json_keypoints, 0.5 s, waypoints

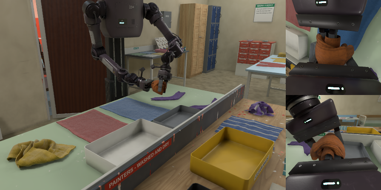R 481 59 174, 82 55 -17, 57 -82 7, 4. L 481 68 160, 20 -31 -93, -52 77 -37, 69. Base. Camera 1564 -671 562, -83 46 -31, 49 87 0
{"right": {"points": [382.5, -7.3, 194.7, 473.8, 68.4, 173.0, 487.4, 48.7, 174.6]}, "left": {"points": [456.6, 104.5, 271.6, 457.7, 102.1, 143.7, 504.2, 33.7, 176.3]}, "base": [0.0, 0.0, 0.000]}

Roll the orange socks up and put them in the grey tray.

{"right": {"points": [383.4, -8.2, 195.0, 475.7, 66.2, 173.5, 487.7, 48.7, 174.9]}, "left": {"points": [455.9, 105.6, 270.8, 458.5, 100.5, 144.0, 501.8, 36.8, 174.5]}}
